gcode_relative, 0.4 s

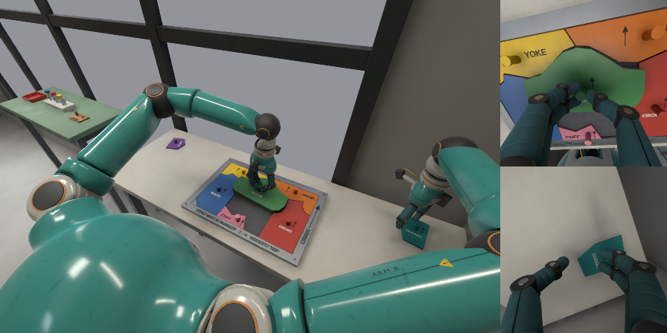R 556 -463 64, 1 -1 -100, 89 -45 2, 43, tips 0 -31 146, 12 30 147, -12 30 147. L 475 -43 52, 0 6 -100, -21 -98 -6, 4, tips 0 11 146, 12 -11 147, -12 -10 147. Base. Camera 12 -284 597, 64 39 -66, 50 -86 -2

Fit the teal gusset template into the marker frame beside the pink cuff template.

T1 G91 G1 X20.8 Y-41.6 Z-9.2 A-0.2 B-0.5 C-11.3 S43.5
T2 G91 G1 X0.2 Y0.1 Z-3.0 A0.0 B0.0 C0.0 S1.5
T2 M100 (thumb) 0.0 1.2 0.1
T2 M100 (index) 0.0 -1.3 0.2
T2 M100 (middle) 0.0 -1.5 -0.6
